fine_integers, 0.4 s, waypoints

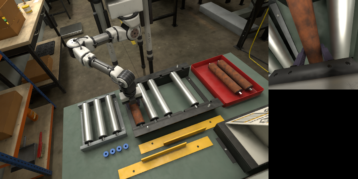R 661 -137 75, -1 1 -100, -1 100 1, 47. Base. Camera 1137 -170 768, -65 8 -76, 28 95 -15
66105,-13679,7543,148,-31363,-102,4738,0,0,0

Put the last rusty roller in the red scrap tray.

66024,-11502,14651,154,-31373,-119,3038,-1,2,0
